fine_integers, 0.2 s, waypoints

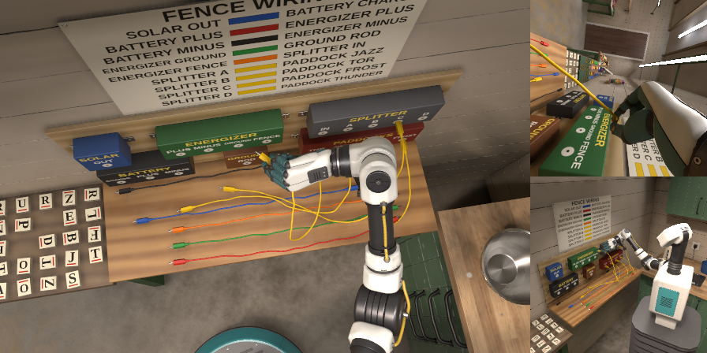R 575 -315 327, 75 47 -46, -43 88 20, 1, tips 14 36 124, 16 60 126, 6 45 63, -11 43 56, -22 42 51. Base. Camera 296 -193 1293, 25 -10 -96, -37 -93 0
57542,-31453,32672,-3476,20596,4909,126,1372,3597,12396,1555,5986,12626,618,4460,6290,-1051,4264,5565,-2218,4190,5090,0,0,0

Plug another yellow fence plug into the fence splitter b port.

55738,-41491,35672,-68,20943,6314,0,1368,4709,12022,1720,4807,12261,613,4466,6289,-1073,4289,5539,-2112,4020,5264,-16,-50,-2
